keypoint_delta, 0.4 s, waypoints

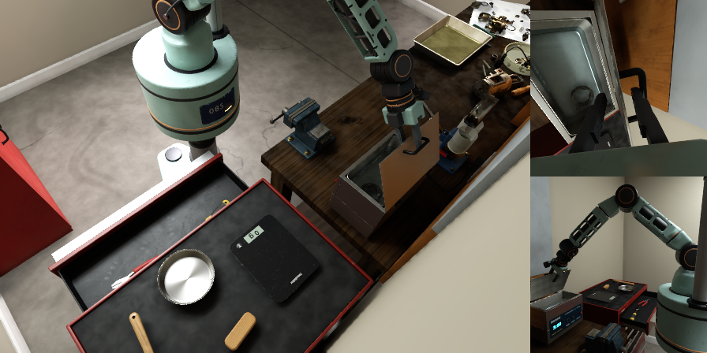R 416 730 573, 42 79 -45, 53 -62 -58, 34. Camera 1085, 3 84 54, 100 -3 0

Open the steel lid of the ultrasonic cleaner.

R532473466509493490510481489
